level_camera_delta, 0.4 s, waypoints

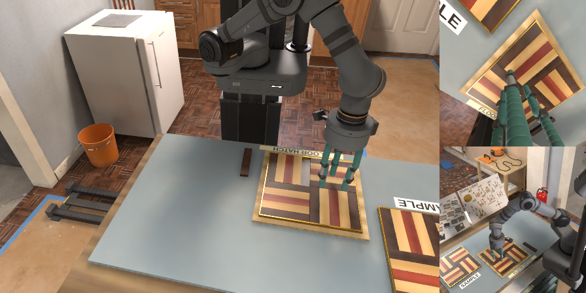R 282 611 586, 0 100 0, -25 0 -97, 50. Base. Camera 667, -2 64 77, 100 4 0

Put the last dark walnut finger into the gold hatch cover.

R434489534500548500500 B500500501
